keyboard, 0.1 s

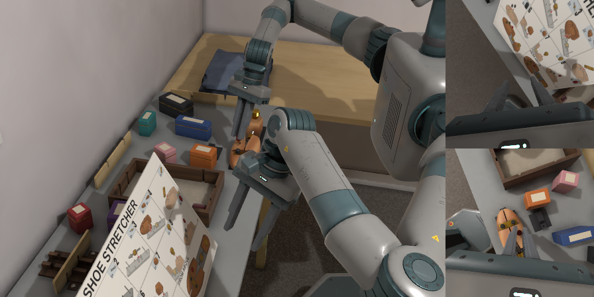R 65 820 1316, -20 96 -21, -74 0 68, 15. L 57 713 759, -29 95 -6, -77 -20 61, 60. Base. Camera 905, 1 55 83, 100 -2 0

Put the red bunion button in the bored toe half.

R> a1 f2 x15
